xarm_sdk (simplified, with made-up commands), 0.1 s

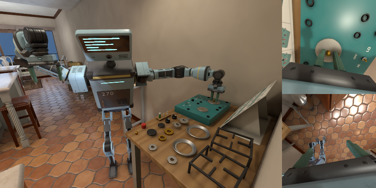R 374 -325 1196, 0 0 -100, 0 -100 0, 110. L 310 793 924, 0 -1 -100, -89 -46 0, 26. Base. Camera 1112 23 1343, -92 19 -35, 21 98 -2
right.set_servo_cartesian([374.4, -324.5, 1195.9, -180.0, 0.0, 0.0])
right.set_gripper_position(850)
left.set_servo_cartesian([310.1, 792.6, 924.2, 179.8, -0.2, -62.4])
left.set_gripper_position(201)
base.move(0.0, 0.0, 0.0)

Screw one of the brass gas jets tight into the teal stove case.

right.set_servo_cartesian([374.4, -324.5, 1195.8, -180.0, 0.0, 0.0])
left.set_servo_cartesian([310.1, 792.6, 924.2, 179.8, -0.2, -33.4])
base.move(0.0, 0.1, 0.0)
